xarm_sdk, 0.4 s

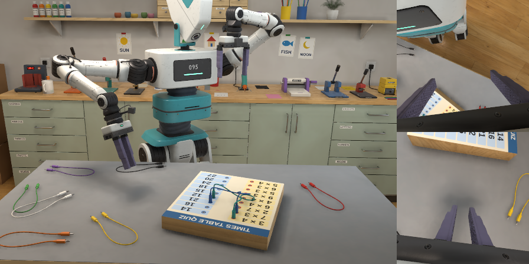R 361 -412 114, 38 15 -92, 56 -82 10, 28. L 277 129 412, 0 0 -100, 0 100 0, 128. Base. Camera 1597 -873 660, -81 50 -30, 53 85 1
right.set_servo_cartesian([361.0, -411.8, 113.7, 173.9, -23.0, 36.6])
right.set_gripper_position(183)
left.set_servo_cartesian([276.7, 128.6, 412.2, -179.9, -0.1, -180.0])
left.set_gripper_position(850)
base.move(0.0, 0.0, 0.0)

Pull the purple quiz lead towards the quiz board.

right.set_servo_cartesian([259.9, -468.4, 93.0, 175.8, -13.0, 39.2])
left.set_servo_cartesian([276.8, 128.6, 412.5, -179.9, 0.0, -180.0])
